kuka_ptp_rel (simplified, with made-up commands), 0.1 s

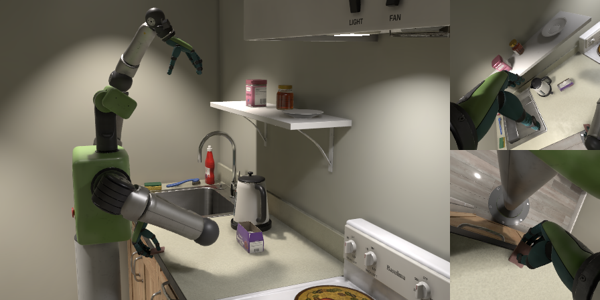R joints 60 -6 -96 121 62 -104 -44, 209 82 3, 62 -12 -78, -77 14 -63, 23, tips 15 27 125, 21 64 126, 4 65 125, -13 64 122, -28 67 109. L joints 165 27 -100 69 -62 110 -135, 359 155 679, 0 0 -100, -100 -3 0, 96, tips 15 12 123, 21 -106 124, 4 -106 125, -13 -107 122, -28 -104 102. Camera -42 -1667 738, 29 94 -19, 96 -29 0

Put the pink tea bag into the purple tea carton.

R: PTP_REL {A1 0.12, A2 -0.06, A3 0.21, A4 -0.15, A5 0.18, A6 -0.06, A7 -0.14}
R: GRIP(13.9)
R: SET_thumb({thumb_x 0.0, thumb_y 2.2, thumb_z 0.1})
R: SET_index({index_x 0.0, index_y -3.2, index_z 0.0})
R: SET_middle({middle_x 0.0, middle_y -1.8, middle_z 0.0})
R: SET_ring({ring_x 0.0, ring_y -3.4, ring_z 0.0})
R: SET_little({little_x 0.0, little_y -2.8, little_z 0.0})
